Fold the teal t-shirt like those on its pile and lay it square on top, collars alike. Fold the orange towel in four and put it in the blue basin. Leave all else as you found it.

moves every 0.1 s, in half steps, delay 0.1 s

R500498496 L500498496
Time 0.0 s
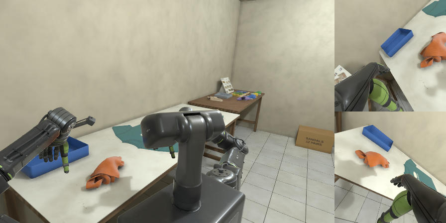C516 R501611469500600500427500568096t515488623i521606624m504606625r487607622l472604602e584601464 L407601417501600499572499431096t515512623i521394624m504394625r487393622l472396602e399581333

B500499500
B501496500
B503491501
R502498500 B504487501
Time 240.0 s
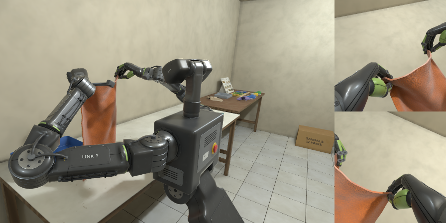C516 R438533519420557519444418513000t515549621i521558626m504558624r488553622l473554610e532559563 L410538474467557575531582451000t512450620i522444626m503440624r488448622l473446609e421569361

R541506474500488500500 L539490476495492508500e507484489
R539506476500488500500 L537492478495494506500e507486487
R535504478498490500500 L532494483498496504500e507486493
R526502483498494500500 L525496489498496504500e502492496
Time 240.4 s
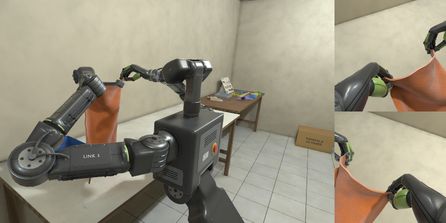C516 R447535513419557511443418508000t515549621i521558626m504558624r488553622l473554610e538561565 L418536468460557572530582451000t512450620i522444626m503440624r488448622l473446609e423566358

R517500488500496500500 L517498492
R509500493 L509498495
hold
hold
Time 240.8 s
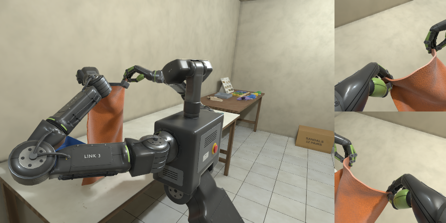C516 R450535511419557509443418507000t515549621i521558626m504558624r488553622l473554610e539561565 L420535467459558571529582451000t512450620i522444626m503440624r488448622l473446609e423565358

hold
hold
hold
hold
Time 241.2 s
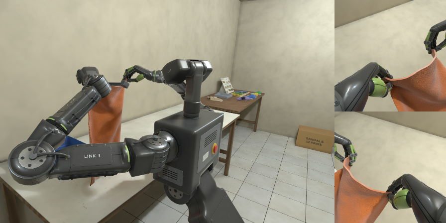C516 R450535511419557509443418507000t515549621i521558626m504558624r488553622l473554610e539561565 L420535467459558571529582450000t512450620i522444626m503440624r488448622l473446609e423565358

hold
hold
hold
hold
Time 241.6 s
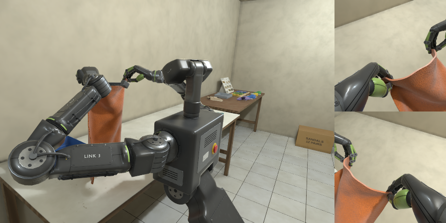C516 R450535511419557509443418507000t515549621i521558626m504558624r488553622l473554610e539561565 L420535467459558571529582450000t512450620i522444626m503440624r488448622l473446609e423565358

hold
hold
hold
hold
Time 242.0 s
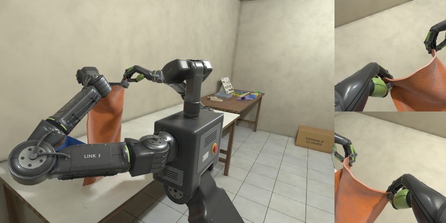C516 R450535511419557509443418507000t515549621i521558626m504558624r488553622l473554610e539561565 L420535467459558571529582450000t512450620i522444626m503440624r488448622l473446609e423565358

hold
hold
hold
hold
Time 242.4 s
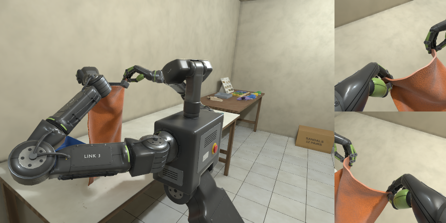C516 R450535511419557509443418507000t515549621i521558626m504558624r488553622l473554610e539561565 L420535467459558571529582450000t512450620i522444626m503440624r488448622l473446609e423565358

hold
hold
hold
hold
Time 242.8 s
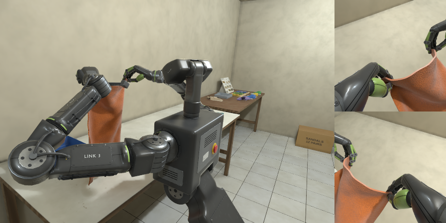C516 R450535511419557509443418507000t515549621i521558626m504558624r488553622l473554610e539561565 L420535467459558571529582450000t512450620i522444626m503440624r488448622l473446609e423565358

hold
hold
hold
hold
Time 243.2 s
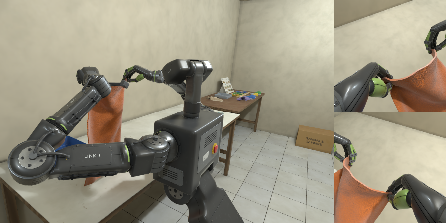C516 R450535511419557509443418507000t515549621i521558626m504558624r488553622l473554610e539561565 L420535467459558571529582450000t512450620i522444626m503440624r488448622l473446609e423565358

hold
hold
hold
hold
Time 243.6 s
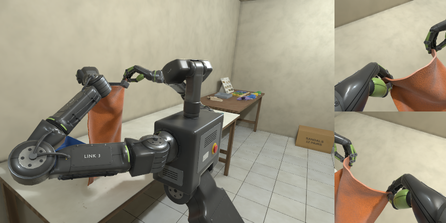C516 R450535511419557509443418507000t515549621i521558626m504558624r488553622l473554610e539561565 L420535467459558571529582450000t512450620i522444626m503440624r488448622l473446609e423565358

hold
hold
hold
hold
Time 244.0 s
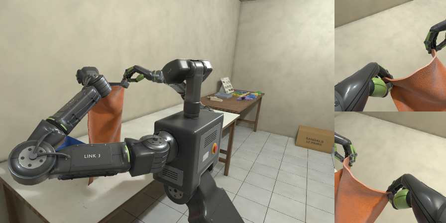C516 R450535511419557509443418507000t515549621i521558626m504558624r488553622l473554610e539561565 L420535467459558571529582450000t512450620i522444626m503440624r488448622l473446609e423565358

hold
hold
hold
hold
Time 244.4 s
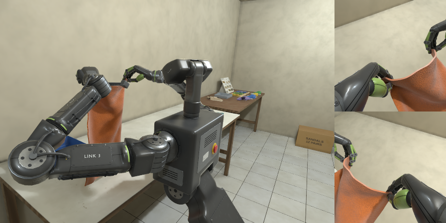C516 R450535511419557509443418507000t515549621i521558626m504558624r488553622l473554610e539561565 L420535467459558571529582450000t512450620i522444626m503440624r488448622l473446609e423565358

hold
hold
hold
hold
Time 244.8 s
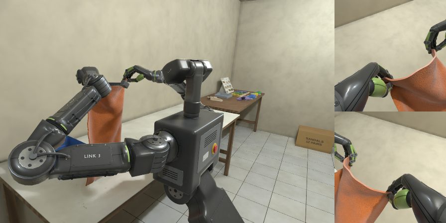C516 R450535511419557509443418507000t515549621i521558626m504558624r488553622l473554610e539561565 L420535467459558571529582450000t512450620i522444626m503440624r488448622l473446609e423565358

hold
hold
hold
hold
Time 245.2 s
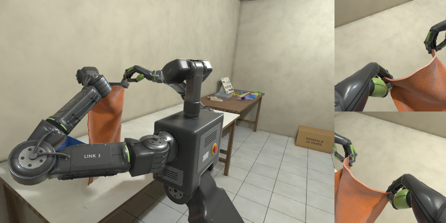C516 R450535511419557509443418507000t515549621i521558626m504558624r488553622l473554610e539561565 L420535467459558571529582450000t512450620i522444626m503440624r488448622l473446609e423565358

hold
hold
hold
hold
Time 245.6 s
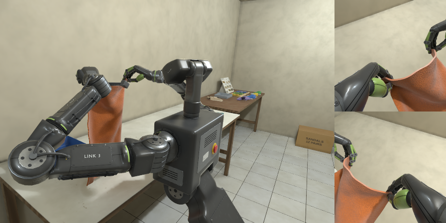C516 R450535511419557509443418507000t515549621i521558626m504558624r488553622l473554610e539561565 L420535467459558571529582450000t512450620i522444626m503440624r488448622l473446609e423565358

hold
hold
hold
R506496499500498500500 L506498497
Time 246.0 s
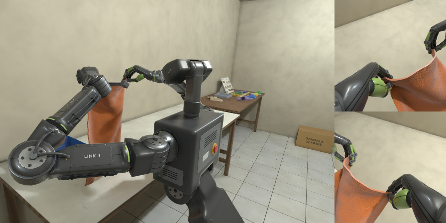C516 R450535511419557509443418507000t515549621i521558626m504558624r488553622l473554610e539561565 L420535467459558571529582450000t512450620i522444626m503440624r488448622l473446609e423565358

R511496495 L511498495
R515494494500498500500 L513498491500502502500
R519492492500496500500 L515500488500504502500
R521492488500494500500e518490500 L518500486500506500500
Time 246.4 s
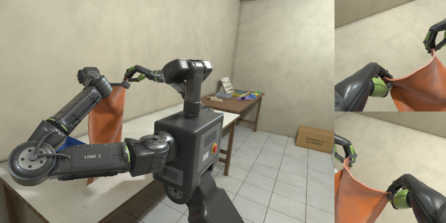C516 R452534510419558508443418506000t515549621i521558626m504558624r488553622l473554610e541560565 L422535465459557571528582450000t512450620i522444626m503440624r488448622l473446609e424566356

R524492486500494500500e518490500 L520500484500506500500
R523490488500496500500 L522500484500506500500
R523490488500494500500 L522500484500506500500
R523490488 L520500484500506500500
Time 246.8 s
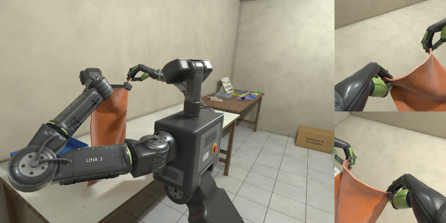C516 R456533507418558505442418504000t515549621i521558626m504558624r488553622l473554610e543559565 L426536463462557573526582449000t512450620i522444626m503440624r488448622l473446609e426566353

R523490488500494500500 L520498484500506500500
R523490488500494500500 L520500484500506500500
R523492488500494500500 L520500484500506500500
R521492488500496500500 L518500486500506500500
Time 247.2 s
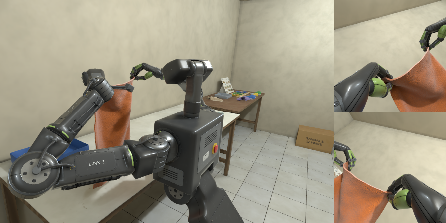C516 R462531504418558501442418501000t515549621i521558626m504558624r488553622l473554610e547558565 L430536459466557575524582448000t512450620i522444626m503440624r488448622l473446609e430568347

R517492490500496500500 L515500488500506500500
R513494493 L513500491
R508496497500498500500 L509498495
R506496499 L504498496500502502500
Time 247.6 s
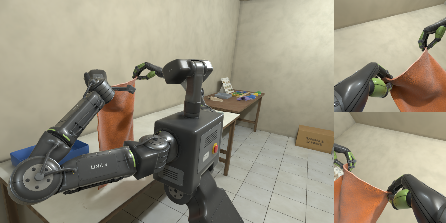C516 R464530503418558500442418500000t515549621i521558626m504558624r488553622l473554610e548557565 L433536457468557576523582448000t512450620i522444626m503440624r488448622l473446609e432568345

hold
L502498500
hold
hold
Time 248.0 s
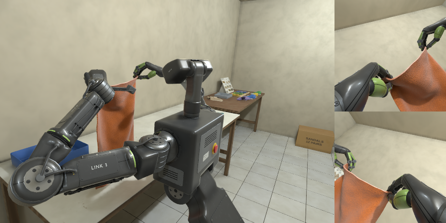C516 R464530503418558499442418500000t515549621i521558626m504558624r488553622l473554610e548557565 L433536456468557576522582447000t512450620i522444626m503440624r488448622l473446609e433568344

hold
hold
R500500500 L502498502
hold
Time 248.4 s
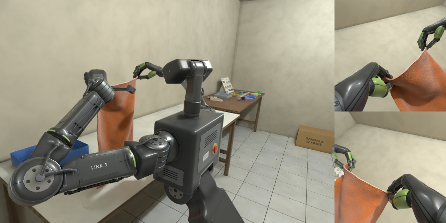C516 R464530503418558499442418500000t515549621i521558626m504558624r488553622l473554610e548557565 L433536457468557576522582447000t512450620i522444626m503440624r488448622l473446609e433568344

hold
hold
hold
hold
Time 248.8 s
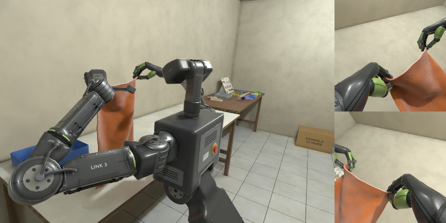C516 R464530503418558499442418500000t515549621i521558626m504558624r488553622l473554610e548557565 L433536457469557576522582447000t512450620i522444626m503440624r488448622l473446609e433568345

hold
hold
hold
hold
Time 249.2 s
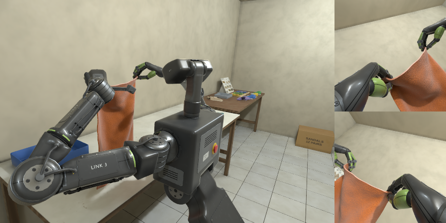C516 R464530503418558499442418500000t515549621i521558626m504558624r488553622l473554610e548557565 L433536457469557576522582447000t512450620i522444626m503440624r488448622l473446609e433568345

hold
hold
hold
hold
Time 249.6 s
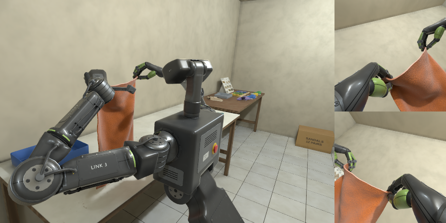C516 R464530503418558499442418500000t515549621i521558626m504558624r488553622l473554610e548557565 L433536457468557576522582447000t512450620i522444626m503440624r488448622l473446609e433568345

hold
hold
hold
R498502504 L498504502
R491508505 L493510505498498500500
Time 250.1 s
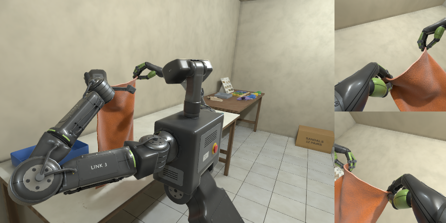C516 R464530503418558499442418500000t515549621i521558626m504558624r488553622l473554610e548557565 L433536457468557576522582447000t512450620i522444626m503440624r488448622l473446609e433568345

R485516508500502500500 L487516509
R481522512 L483522512498498500500
R476528515500502498500 L478526516498496500500
R472530519500504498500 L476530517
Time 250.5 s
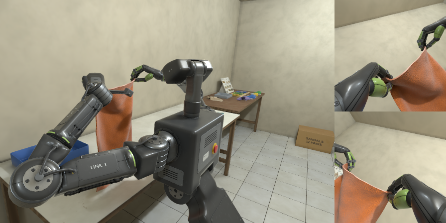C516 R460534505419558500442419500000t515549621i521558626m504558624r488553622l473554610e547560566 L429541459467558575523581447000t512450620i522444626m503440624r488448622l473446609e432569345

R472532519500504498500 L474532517498496500500
R472532519500504498500 L472530517498496498500
R472530519500504496500 L472528519498496498500
R470530519 L472530519496496500500
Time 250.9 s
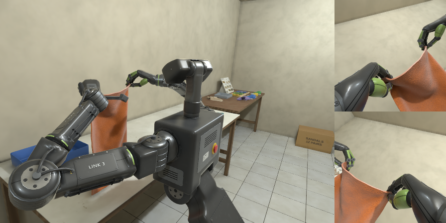C516 R454542509420560503440420502000t515549621i521558626m504558624r488553622l473554610e545565566 L423548463466559573525580446000t512450620i522444626m503440624r488448622l473446609e431572346

R470530519500502496500e496514502 L472530519496498500500
R472530517500502496500 L472528519496498498500
R474528517500504496500 L472528519496496498500
R472530519498502496500 L472530519496498500500
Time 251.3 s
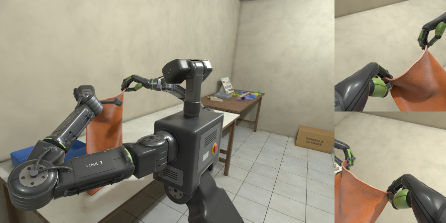C516 R447549513422562504438422503000t515549621i521558626m504558624r488553622l473554610e544568567 L416555467466562571528578445000t512450620i522444626m503440624r488448622l473446609e429574349

R472532519498502496500 L472532517494498499500
R474532519500502496500 L474530517494498497500
R476532517500500496500 L474530517496498498500e491506511
R476532517501500494500 L476532517496500500500e493504511
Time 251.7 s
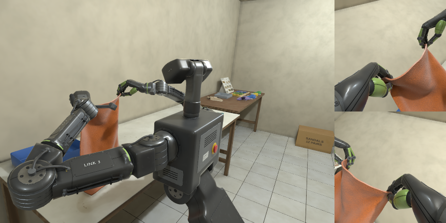C516 R440556517424565505435424504000t515549621i521558626m504558624r488553622l473554610e541573567 L410563471466565568530576442000t512450620i522444626m503440624r488448622l473446609e426576352

R474532517501502494500 L474532517496500500500
R474532517500502496500 L474532517496498498500
R474532517498500496500 L474532517496498498500
R476532517498500496500 L476532519494500497500
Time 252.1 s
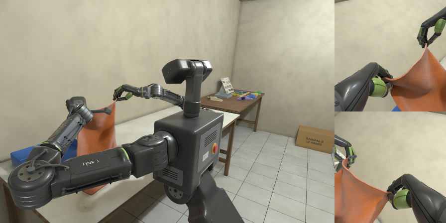C516 R433565522427568505432427505000t515549621i521558626m504558624r488553622l473554610e539577566 L403571476466568565531573440000t512450620i522444626m503440624r488448622l473446609e424578356

R476534517500502496500 L476532519494500497500
R476532517500502496500 L476532517496498498500
R474532517501500494500e488508497 L476532515496498500500
R474532515501500494500e488504497 L476532517496498500500
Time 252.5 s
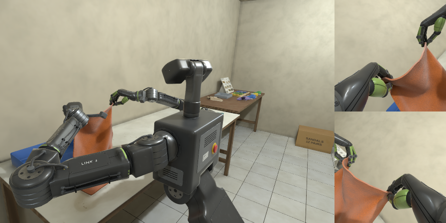C516 R428572525429571506430429505000t515549621i521558626m504558624r488553622l473554610e538580566 L398578479467571563533571438000t512449620i522444626m503440624r488448622l473446609e422580359

R476532517498502496500e490510497 L474532517496498498500
R476534517498502496500e488514497 L474532517496500498500
R476536517500502496500e488512497 L476534517494500497500
R476532515500500496500e485512494 L476534517494498497500
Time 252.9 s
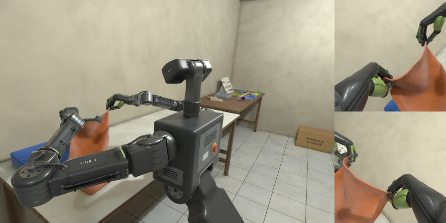C516 R421581530433574506427432506000t515549621i521558626m504558625r488553622l473554610e535583565 L391587484468574560535568435000t512449620i522444626m503440624r488448622l473446609e420583364

R476532517499500494500e485514494 L476530517496498500500
R476534517499502494500e488512497 L478534518496498498500
R478534518500502496500 L476534515496498498500
R478532518500502496500 L476532515496498500500
